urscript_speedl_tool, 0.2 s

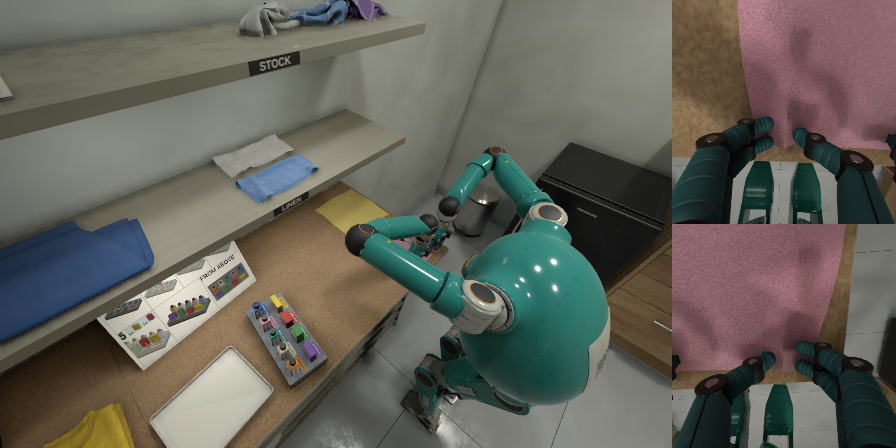R 446 931 824, 1 100 1, 71 -1 70, 21, tips 0 -18 144, 12 20 146, -12 19 146. L 342 931 724, -1 100 0, 71 1 71, 20, tips 0 18 144, 12 -19 146, -12 -19 146. Base. Camera 949, 3 70 71, 100 -5 0

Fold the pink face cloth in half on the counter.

speedl(in_tool([-0.001, -0.009, 0.004, 0.00, 0.00, 0.00]), a=5) # right
rq_move(225) # right
set_thumb([0.000, 0.007, -0.005]) # right
set_index([0.000, -0.007, 0.001]) # right
set_middle([0.000, -0.006, -0.001]) # right
speedl(in_tool([-0.002, 0.008, 0.000, 0.00, 0.00, 0.00]), a=5) # left
rq_move(224) # left
set_thumb([0.000, -0.006, -0.001]) # left
set_index([0.000, 0.000, 0.000]) # left
set_middle([0.000, 0.006, 0.001]) # left
set_base([0.000, 0.000, 0.00])
